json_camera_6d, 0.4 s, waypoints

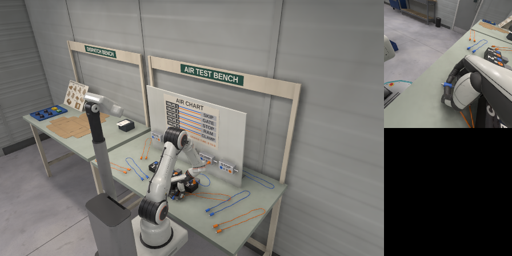R -123 466 1739, -16 98 15, -87 -21 45, 0, tips 25 50 154, 26 80 156, 9 61 96, -14 57 85, -30 57 77. Base. Camera 2063, -2 -89 -46
{"arm": {"position": [-0.123, 0.466, 1.739], "rotation": [-0.470, 0.056, -0.881, -0.868, -0.211, 0.450], "gripper": 0.000, "thumb": [0.025, 0.050, 0.154], "index": [0.026, 0.080, 0.156], "middle": [0.009, 0.061, 0.096], "ring": [-0.014, 0.057, 0.085], "little": [-0.030, 0.057, 0.077]}, "base": [0.000, 0.000, 0.000]}

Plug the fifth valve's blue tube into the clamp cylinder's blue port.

{"arm": {"position": [-0.123, 0.466, 1.739], "rotation": [-0.470, 0.055, -0.881, -0.868, -0.212, 0.450], "gripper": 0.000, "thumb": [0.026, 0.059, 0.150], "index": [0.028, 0.071, 0.152], "middle": [0.009, 0.062, 0.091], "ring": [-0.015, 0.059, 0.080], "little": [-0.030, 0.059, 0.073]}, "base": [0.000, 0.000, 0.000]}
